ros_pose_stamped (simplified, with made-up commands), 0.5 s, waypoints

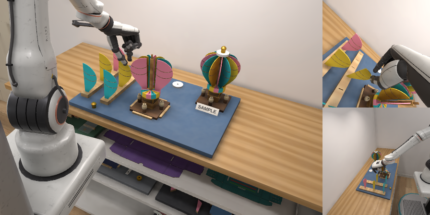R 626 7 1044, 4 -25 -97, 97 -21 9, 2, tips 21 49 176, 22 84 178, 9 62 105, -14 57 94, -31 56 85. Base. Camera -405 -441 1613, 78 21 -59, 30 -95 5
pose: {position: {x: 0.6256, y: 0.0067, z: 1.0435}, orientation: {x: 0.777, y: 0.617, z: -0.064, w: 0.111}}
gripper: {position: 0.0023}
thumb: {thumb_x: 0.0215, thumb_y: 0.0492, thumb_z: 0.1764}
index: {index_x: 0.0224, index_y: 0.0837, index_z: 0.1781}
middle: {middle_x: 0.0090, middle_y: 0.0620, middle_z: 0.1055}
ring: {ring_x: -0.0140, ring_y: 0.0573, ring_z: 0.0938}
little: {little_x: -0.0305, little_y: 0.0556, little_z: 0.0849}
base: {forward: 0.0000, left: 0.0000, turn_left: 0.000}

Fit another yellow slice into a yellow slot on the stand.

pose: {position: {x: 0.6241, y: 0.0066, z: 1.0168}, orientation: {x: 0.776, y: 0.617, z: -0.064, w: 0.111}}
gripper: {position: 0.0000}
thumb: {thumb_x: 0.0216, thumb_y: 0.0569, thumb_z: 0.1764}
index: {index_x: 0.0235, index_y: 0.0736, index_z: 0.1783}
middle: {middle_x: 0.0089, middle_y: 0.0621, middle_z: 0.1049}
ring: {ring_x: -0.0140, ring_y: 0.0574, ring_z: 0.0937}
little: {little_x: -0.0297, little_y: 0.0557, little_z: 0.0840}
base: {forward: -0.0001, left: -0.0002, turn_left: 0.000}
